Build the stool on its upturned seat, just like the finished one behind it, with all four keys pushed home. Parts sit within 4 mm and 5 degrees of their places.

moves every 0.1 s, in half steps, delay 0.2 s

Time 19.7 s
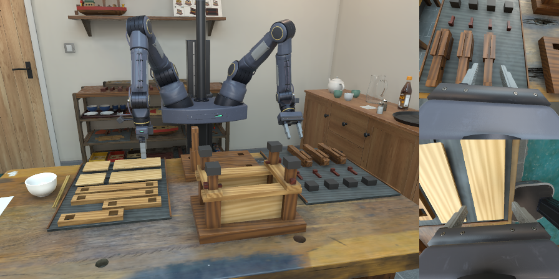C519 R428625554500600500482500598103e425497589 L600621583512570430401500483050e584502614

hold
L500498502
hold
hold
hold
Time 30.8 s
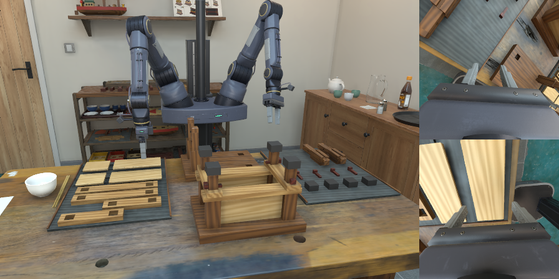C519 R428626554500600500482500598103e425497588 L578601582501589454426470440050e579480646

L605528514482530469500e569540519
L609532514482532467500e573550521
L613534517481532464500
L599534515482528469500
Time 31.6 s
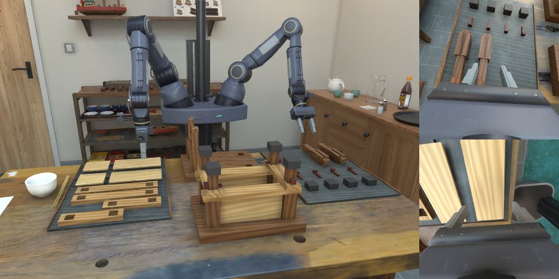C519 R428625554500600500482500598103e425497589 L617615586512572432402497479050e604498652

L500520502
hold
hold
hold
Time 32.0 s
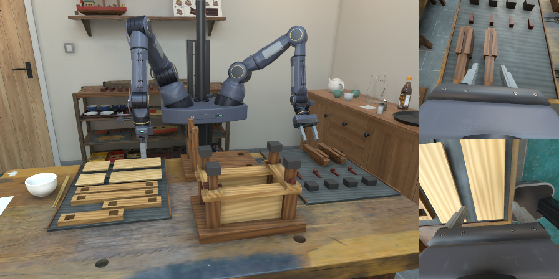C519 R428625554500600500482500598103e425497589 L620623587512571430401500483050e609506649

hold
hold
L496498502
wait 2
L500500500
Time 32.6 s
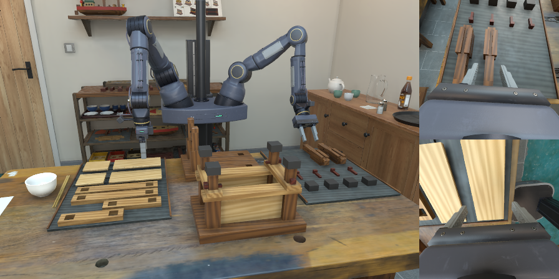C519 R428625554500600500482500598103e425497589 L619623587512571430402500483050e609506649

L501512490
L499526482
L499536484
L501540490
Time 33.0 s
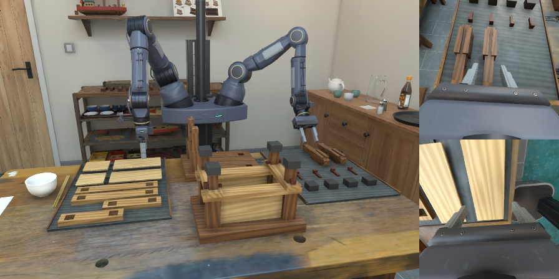C519 R428625554500600500482500598103e425497589 L620625585512571430401500483050e610507648

L500540494
L500534500
L498518502
hold
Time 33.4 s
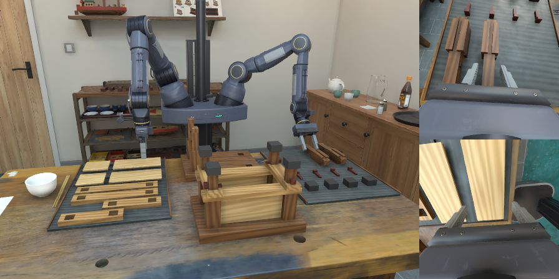C519 R428625554500600500482500598103e425497589 L620634583512571430401500483050e613515643

hold
L500498502500500500460
L500498502500500500460
L500498502500500500460
L498498502500500500460
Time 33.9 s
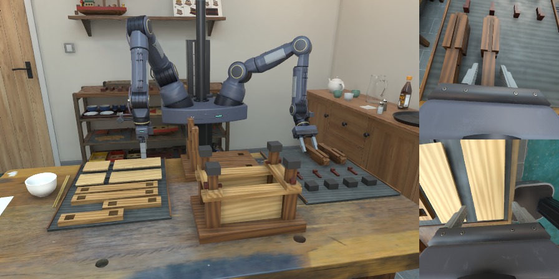C519 R428625554500600500482500598103e425497589 L620635583512571430402500483050e614518642

hold
hold
hold
hold
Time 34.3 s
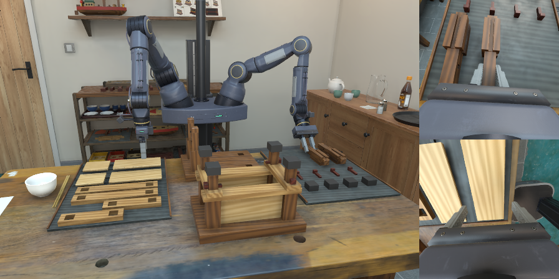C519 R428625554500600500482500598103e425497589 L620636583512571430402500483026e614518642

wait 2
L498482502
L498462500
L492440497504500500500
L480426495510498501500
L461418487520498501500
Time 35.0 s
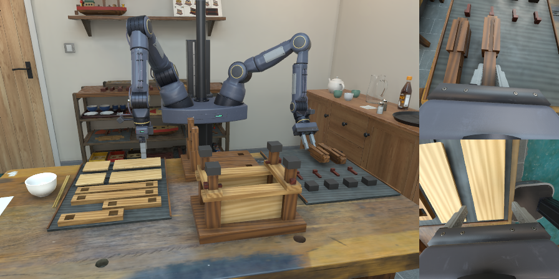C519 R428625554500600500482500598103e425497589 L619630583512571431402500483026e612514643

L439418479530498504500
L424418476538498505500
L418418476542496505500
L416416474542496505500
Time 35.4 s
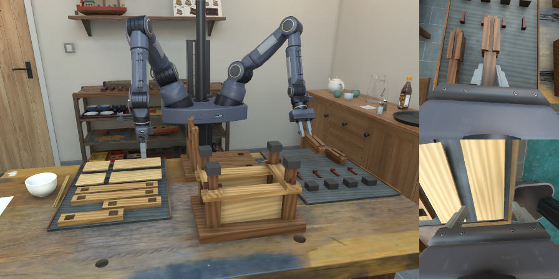C519 R428625554500600500482500598103e425497589 L608611579511585449402502481026e593491643

L418416474544496505500
L420420474544496505500
L416418474544496507500
L412428475546498507500
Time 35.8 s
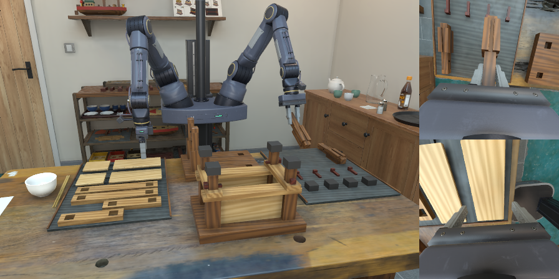C519 R428625554500600500482500598103e425497589 L590594573509598480402504479026e577481640

L403438477550498508500
L391454480555496510500e471536406
L389474486557496512500
L388492492557498512500
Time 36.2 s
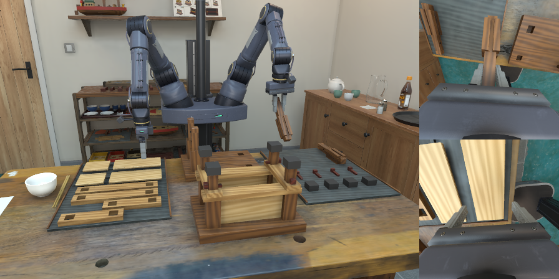C519 R428625554500600500482500598103e425497589 L572581569503599513403506479026e571482631

L390508502555498514500
L402534521549500516500
L417556534541502517500
L439560536529504514500
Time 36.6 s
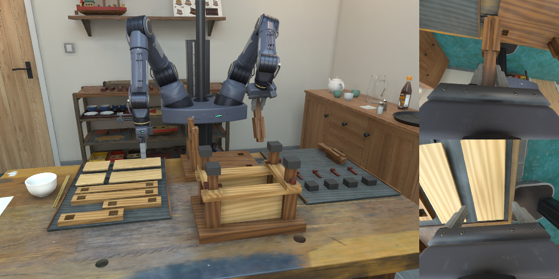C519 R428626554500600500482500598103e425496588 L547581567493585553402505479026e563495609

L460552529519502509500
L481540517510500505500
L495528508
L500516504500500500500
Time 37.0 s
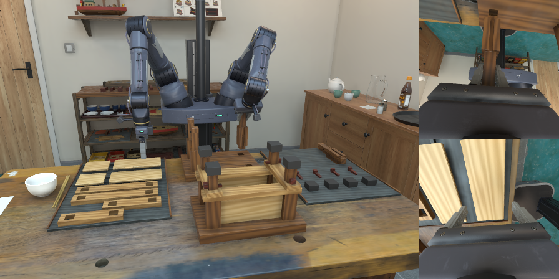C519 R428626554500600500482500598103e425496589 L535594574488571569402500482026e558509597

L500508502
L500504502
hold
hold
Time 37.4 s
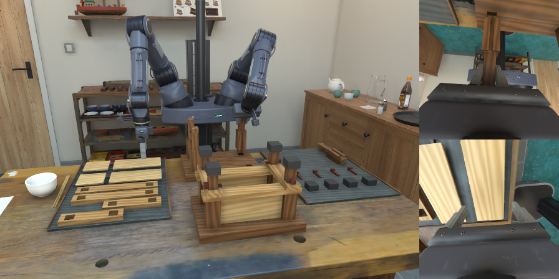C519 R428626554500600500482500598103e425496589 L534597574488571570402500482026e558510596

L502498502
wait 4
L502498502
hold
hold
hold
L504506502500500502500
L504514504
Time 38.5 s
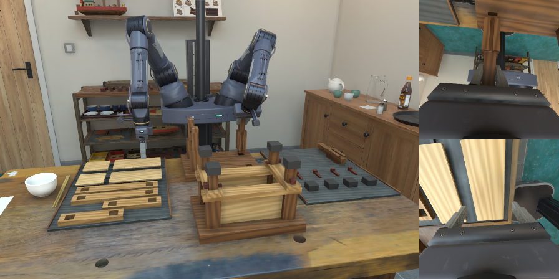C519 R428626554500600500482500598103e425496588 L535597574488571570402501482026e558510596

L504516504
L502514502
L500514502
L500516502
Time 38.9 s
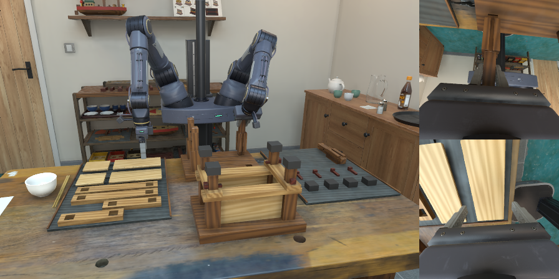C519 R428626554500600500482500598103e425496588 L535600574487571570402500482026e559512595

L500514502
L500512502
L502508502
hold
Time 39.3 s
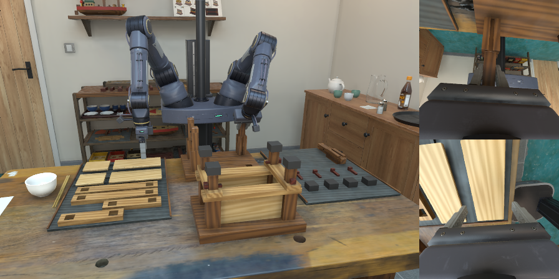C519 R428626554500600500482500598103e425496588 L535603574487571570402500482026e559514594

L502502502
hold
L502498502500500500500
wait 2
L500498502
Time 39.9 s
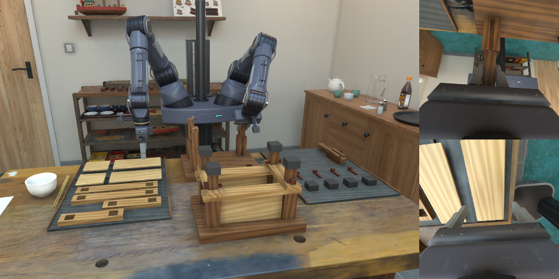C519 R428626554500600500482500598103e425497588 L535604574487570570402500482026e559514594

L500500502500500500514
hold
hold
hold
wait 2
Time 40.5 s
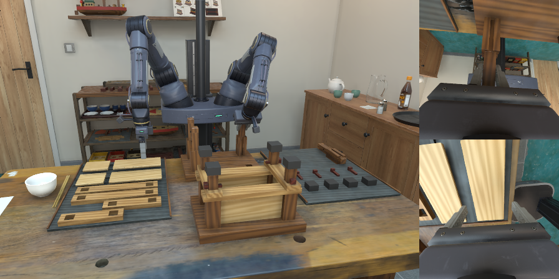C519 R428626554500600500482500598103e425496588 L535604574487570570402500482033e559515594

L500498502500500500510
L502488494496500500500
L505476484490500499500
L506456470482500497500
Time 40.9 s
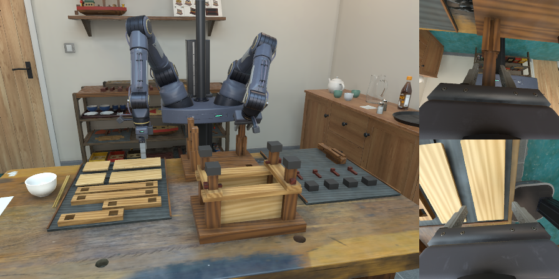C519 R428626554500600500482500598103e425496588 L535604574487570570402500482050e559514594

L509438459474500494500
L509430457466498495500
L509430459458494499500
L507458460450488504500
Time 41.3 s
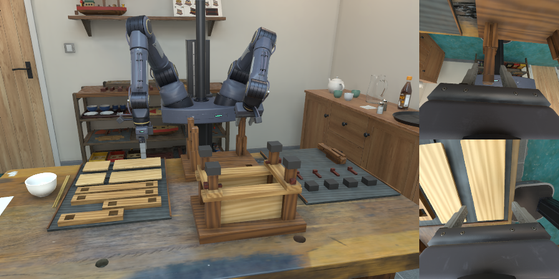C519 R428626554500600500482500598103e425496588 L537593566489581558402500482050e559504600

L509498465445484510500
L530516474443482512500
L557514490443484506500
L589508511448486498500
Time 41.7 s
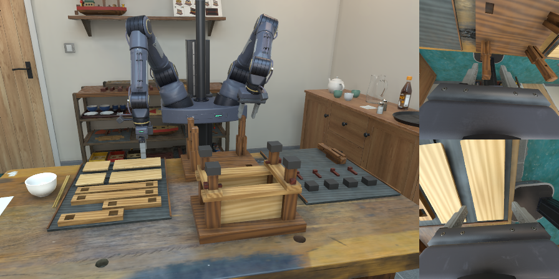C519 R428626554500600500482500598103e425496588 L539587558481596522404487475050e566492614

L610502526454490493500
L624504535459492489500
L625510540461494485500
L621518541467498485500
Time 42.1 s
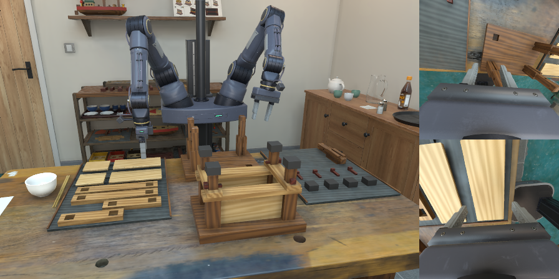C519 R428625554500600500482500598103e425497588 L559589561483597484406479472050e576483634

L621526543471500486500
L617532543473500484500
L611536542475500484500
L603534542479502484500
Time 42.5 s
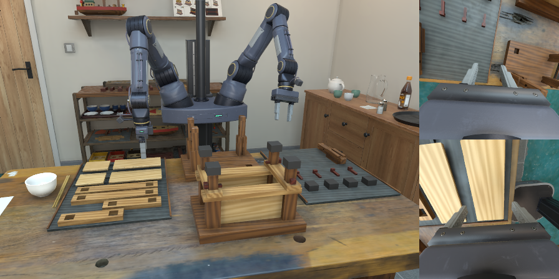C519 R428625554500600500482500598103e425497588 L583593568492593463405482475050e582482644

L597534539483502487500
L593534539483502487500
L595534541483502487500
L597534541481502487500
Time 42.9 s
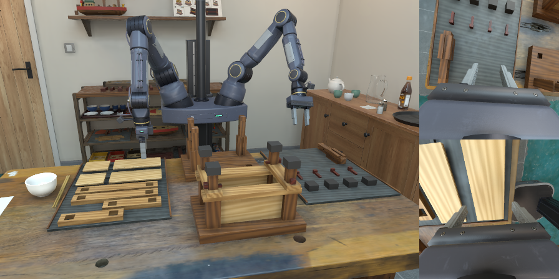C519 R428625554500600500482500598103e425497588 L608602578502585447403489479050e599492658

L599536544481500487500
L603538544481500487500
L580544536485502489500
L552552526488500493500
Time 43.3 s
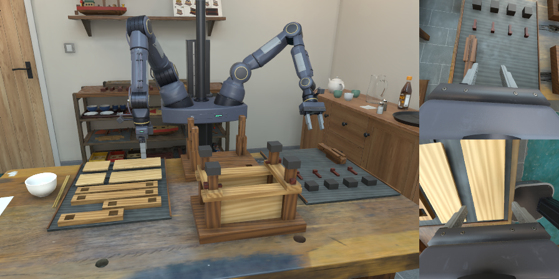C519 R428625554500600500482500598103e425497588 L629610586509576436402497482050e613510678

L525552512
L508544505498500498500
L500526504
hold
